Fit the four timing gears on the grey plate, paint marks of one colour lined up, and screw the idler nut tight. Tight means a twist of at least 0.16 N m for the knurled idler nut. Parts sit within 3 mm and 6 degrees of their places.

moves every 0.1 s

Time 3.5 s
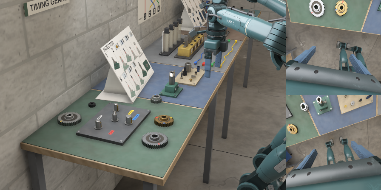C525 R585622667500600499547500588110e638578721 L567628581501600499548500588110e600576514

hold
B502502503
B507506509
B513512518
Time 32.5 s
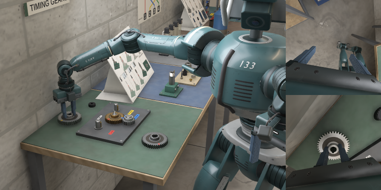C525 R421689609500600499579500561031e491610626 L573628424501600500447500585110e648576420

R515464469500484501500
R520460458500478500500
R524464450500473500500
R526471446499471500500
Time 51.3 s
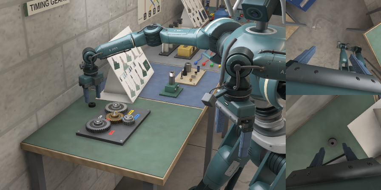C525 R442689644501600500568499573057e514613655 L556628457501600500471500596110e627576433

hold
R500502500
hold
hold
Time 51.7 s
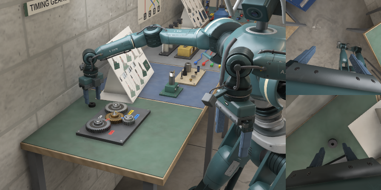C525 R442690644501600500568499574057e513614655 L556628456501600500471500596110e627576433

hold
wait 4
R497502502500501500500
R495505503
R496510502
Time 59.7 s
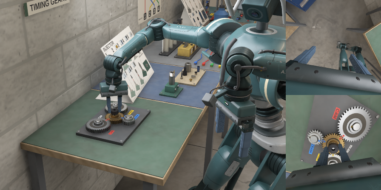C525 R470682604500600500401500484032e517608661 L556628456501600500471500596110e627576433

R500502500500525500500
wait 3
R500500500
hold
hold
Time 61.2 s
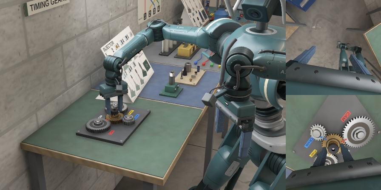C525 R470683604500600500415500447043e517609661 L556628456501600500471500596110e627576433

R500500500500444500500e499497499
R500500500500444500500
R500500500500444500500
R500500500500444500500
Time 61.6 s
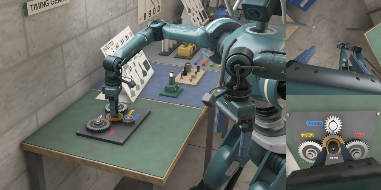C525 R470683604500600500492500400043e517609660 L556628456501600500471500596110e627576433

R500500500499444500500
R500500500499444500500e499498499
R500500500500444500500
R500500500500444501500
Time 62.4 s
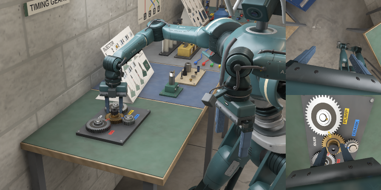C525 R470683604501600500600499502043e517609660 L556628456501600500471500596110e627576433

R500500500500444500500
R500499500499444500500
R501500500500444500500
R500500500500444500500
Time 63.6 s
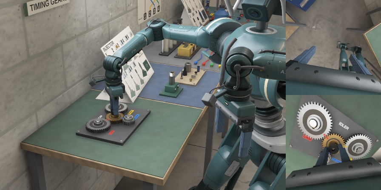C525 R470683604500600500467500595033e517608660 L556628456501600500471500596110e627576433

R500500500500531500500e499498499
R500501500500545500500
R500501500500552500500
R500501500500555500500
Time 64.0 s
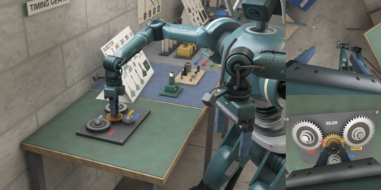C525 R470683604500600500524500597033e517608660 L556628456501600500471500596110e627576433

R500501500500556500500e499499499
R500501500500557500500
R500501500500557500500
R500501500500556499500
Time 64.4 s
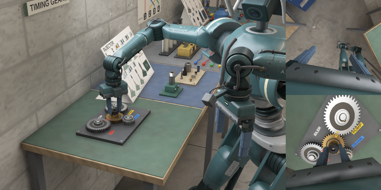C525 R470683604500600500592500539033e517608660 L556628457501600500471500596110e627576433

R500501500500556499500
R500501500500556500500e499498499
R500501500500556500500
R500501500500556499500
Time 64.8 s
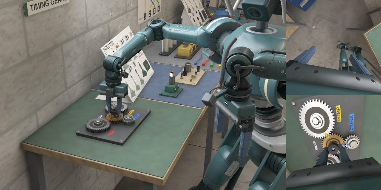C525 R470683604500600499591500458033e517608660 L556628456501600500471500596110e627576433

R500501500500556499500
R500500500500557500500
R500500500500556500500e500497501
R500500500500556499500
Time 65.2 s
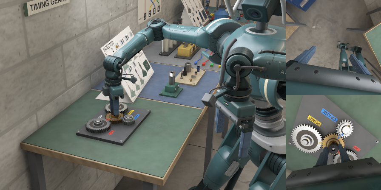C525 R470683604500600500530500405033e517608660 L556629457501600500471500596110e627576433

R500500500500556500500
R500500500500556500500
R500500500500556500500
R500500500500557500500
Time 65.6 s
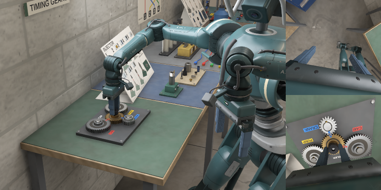C525 R470683604500600500460500409033e517609661 L556628457501600500471500596110e627576433

R500500500500557500500e500499500
R500500500500556500500
R500500500500555500500
R500500500500549500500
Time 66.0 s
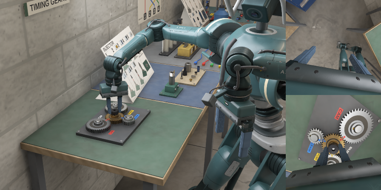C525 R470683604500600500405500468033e517609661 L556628456501600500471500596110e627576433

R500500500500540500500
R500500500500524500500e499497499
R500500500500509500500
hold
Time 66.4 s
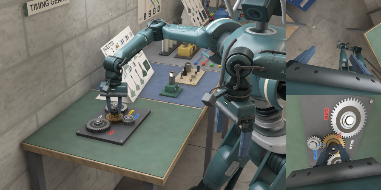C525 R470683604500600500400500506033e517609660 L556628456501600500471500596110e627576433

hold
R500500500500499500510
R500500500500496500500
R500500500500484500500
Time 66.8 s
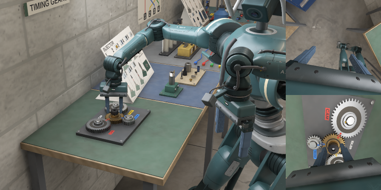C525 R470683604500600500400500501043e517609660 L556628457501600500471500596110e627576433

R500500500500469500500
R500500500500456500500
R500500500500448500500
R500501500500445500500
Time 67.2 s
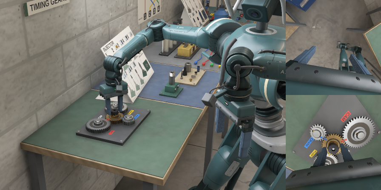C525 R470683604500600500421500439043e517609661 L556628457501600500471500596110e627576433

R500501500500444500500e499498499
R500500500500444500500
R500499500500444500500
R500500500500444500500
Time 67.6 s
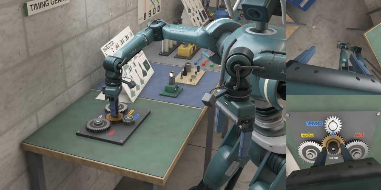C525 R470683604500600500492500400043e517609660 L556628456501600500471500596110e627576433

R500500500499444500500
R500500500499444500500e499497499
R500500501500444500500
R500500500500444501500
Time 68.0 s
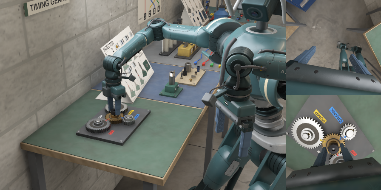C525 R470683604500600500568499427043e517608660 L556628456501600500471500596110e627576433

R500501500500444500500
R500500500500444500500
R500500500500444500500
R500500500500444500500e499498499
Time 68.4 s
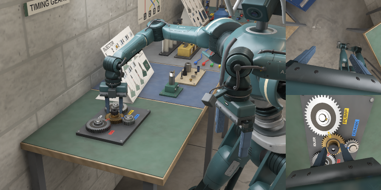C525 R470683604501600500600499501043e517609660 L556628457501600500471500596110e627576433

R500500500500443500500
R500499500499444500500
R500500500500444500500
R500500500500444500500
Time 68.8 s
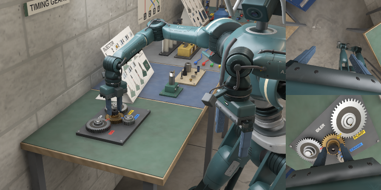C525 R470683604501600500574500567043e517609660 L556628457501600500471500596110e627576433

R500500500500444500500e498497498
R500500500500444500500
R500500500500445500500
R500500500500450500500
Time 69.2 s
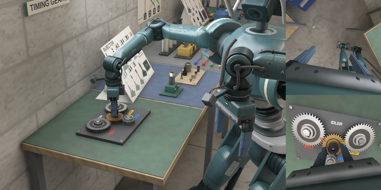C525 R470683604501600500491500600043e517608660 L556628457501600500471500596110e627576433

R500500500500460500460
R500500500500477500460
R500500500500495500462
R500500500500515500500
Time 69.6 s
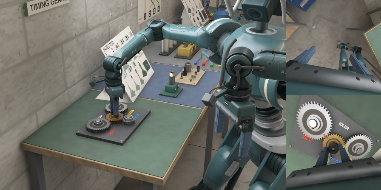C525 R470683604500600500467500594033e517608660 L556628456501600500471500596110e627576433

R500500500500531500500
R500500500500545500500e499498499
R500500500500553500500
R500500500500555500500
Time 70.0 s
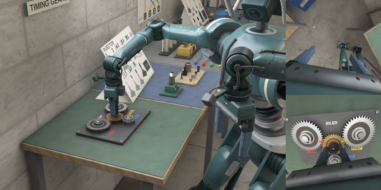C525 R470683604500600500534500594033e517608660 L556628456501600500471500596110e627576433

R500500500500556500500
R500500500500557500500
R500500500500556500500e499498499
R500500500500556500500
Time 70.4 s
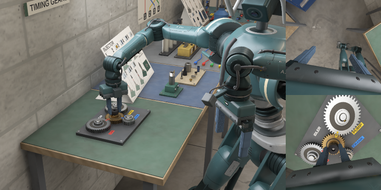C525 R470683604500600500592500539033e517608660 L556628456501600500471500596110e627576433

R500500500500556500500
R500500500500556499500
R500500500500556499500
R500500500500556500500e499498499
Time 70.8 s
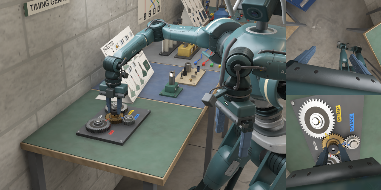C525 R470683604500600500595499468033e517609660 L556628457501600500471500596110e627576433

R500500500500557500500
R500500500500557499500
R500500500500556500500
R500500500500556500500
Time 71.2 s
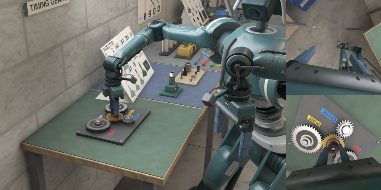C525 R470683604500600500531500405033e517609660 L556628457501600500471500596110e627576433

R500500500500556500500e499498499
R500500500500556500500
R500500500500556500500
R500500500500557500500
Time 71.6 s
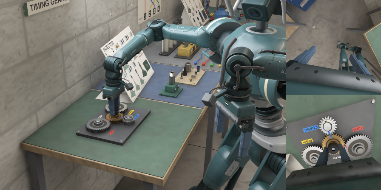C525 R470684604500600500450500413033e517609660 L556628457501600500471500596110e627576433

R500500500500556500500
R500500500500556500500e499499499
R500500500500555500500
R500500500500549500500
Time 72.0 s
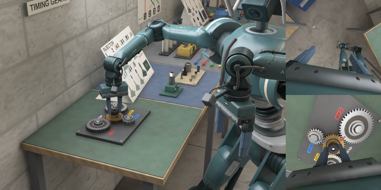C525 R470684604500600500403500477033e517609660 L556628457501600500471500596110e627576433

R500500500500540500500
R500500500500524500500
R500500500500509500500
hold
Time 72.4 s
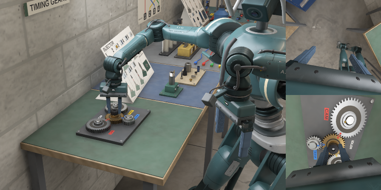C525 R470684604500600500400500506033e517609660 L556628457501600500471500596110e627576433

hold
R500500500500499500510
R500500500500496500500
R500500500500484500500
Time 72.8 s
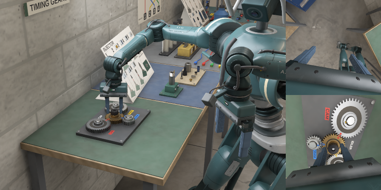C525 R470684604500600500400500501043e517609660 L556628456501600500471500596110e627576433

R500500500500469500500
R500500500500456500500e499497499
R500500500500448500500
R500500500500445500500
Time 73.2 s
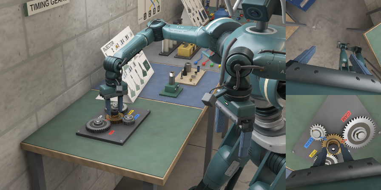C525 R470684604500600500421500438043e517609660 L556628456501600500471500596110e627576433

R500500500500444500500
R500500500500444500500
R500500500500444500500e499497499
R500500500499444500500
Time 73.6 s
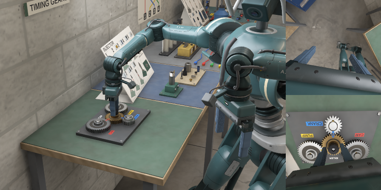C525 R470684604500600500482500402043e517609660 L556628457501600500471500596110e627576433

R499500500499444500500
R500500500500444500500
R500500500500444500500
R500500500500443500500
